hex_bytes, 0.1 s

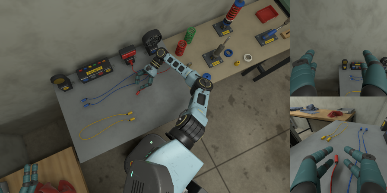R -30 1051 354, -60 39 -70, -76 0 65, 25, tips 19 -21 131, 19 21 131, -19 21 131, -19 -21 131. L -420 619 -96, -38 7 92, 92 -3 39, 112, tips 19 66 131, 19 -66 131, -19 -66 131, -19 66 131. Base. Camera 1127, 0 97 26, 100 0 0

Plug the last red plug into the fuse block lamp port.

7D87FD81D800800800C58800800800800800800800800800800800800800800800800800800000800800800800800800800800800800800800800800800
